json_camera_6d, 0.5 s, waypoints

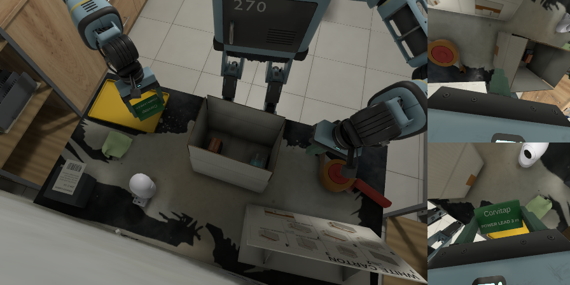R -211 -116 875, 15 57 81, -85 49 -19, 87. L 264 22 735, -28 28 92, -90 -40 -15, 0. Base. Camera 1727, -2 -40 -92
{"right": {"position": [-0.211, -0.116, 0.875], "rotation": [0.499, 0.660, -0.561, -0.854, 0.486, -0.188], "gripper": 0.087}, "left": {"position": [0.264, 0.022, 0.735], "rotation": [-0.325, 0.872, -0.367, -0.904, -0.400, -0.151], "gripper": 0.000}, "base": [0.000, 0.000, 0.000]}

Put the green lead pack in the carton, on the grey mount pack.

{"right": {"position": [-0.068, -0.084, 0.793], "rotation": [0.784, 0.414, -0.461, -0.579, 0.756, -0.306], "gripper": 0.077}, "left": {"position": [0.264, 0.022, 0.735], "rotation": [-0.324, 0.872, -0.366, -0.904, -0.400, -0.152], "gripper": 0.000}, "base": [0.000, 0.000, 0.000]}
